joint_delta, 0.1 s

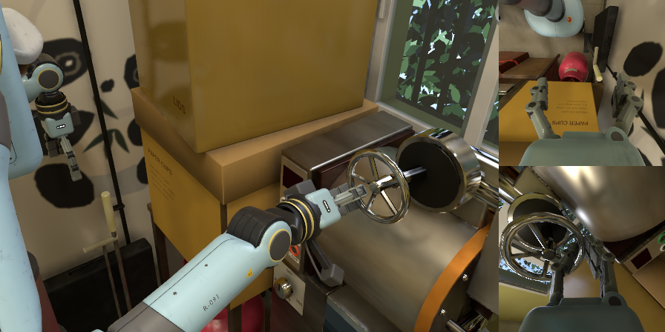R joints -14 32 114 19 -20 -36, 513 -336 1177, 97 14 -21, -26 63 -73, 11. L joints -27 1 136 1 -110 1, 200 241 1033, 0 0 -100, 0 100 0, 104. Torso joints 701. Camera 13 -738 1650, 48 67 -56, 81 -58 0

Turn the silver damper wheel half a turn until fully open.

R504489494583521539496 L503511498512499509500
